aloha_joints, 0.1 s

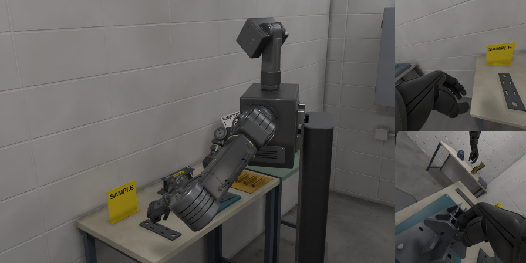R joints -17 55 5 92 97 -67 -85, 355 -389 123, 4 5 -100, 34 94 6, 1, tips 12 30 104, 20 45 105, 4 43 106, -9 36 47, -18 35 43. L joints 39 65 -81 132 7 -53 108, 401 152 190, 7 -44 -89, -98 -19 1, 14, tips 13 -26 104, 20 -52 105, 5 -52 105, -9 -33 56, -18 -33 50. Torso joints 937. Base. Camera -82 1283 870, 28 -92 -29, -96 -28 -3
[0.681, 1.141, -1.412, 2.297, 0.131, -0.918, 1.890, 0.17, 0.013, -0.026, 0.104, 0.020, -0.052, 0.105, 0.005, -0.052, 0.105, -0.009, -0.033, 0.056, -0.018, -0.033, 0.050, -0.304, 0.964, 0.079, 1.606, 1.691, -1.177, -1.476, 0.02, 0.012, 0.030, 0.104, 0.020, 0.045, 0.105, 0.004, 0.043, 0.106, -0.009, 0.036, 0.047, -0.018, 0.035, 0.043, 0.937, 0.000, 0.000, 0.000]

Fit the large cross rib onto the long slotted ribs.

[0.680, 1.141, -1.412, 2.297, 0.130, -0.918, 1.891, 0.18, 0.013, -0.026, 0.104, 0.020, -0.053, 0.105, 0.005, -0.052, 0.105, -0.009, -0.033, 0.056, -0.017, -0.033, 0.050, -0.295, 0.954, 0.067, 1.592, 1.684, -1.173, -1.488, 0.00, 0.012, 0.044, 0.099, 0.019, 0.039, 0.103, 0.005, 0.035, 0.102, -0.009, 0.036, 0.047, -0.018, 0.035, 0.043, 0.937, 0.000, 0.000, 0.000]
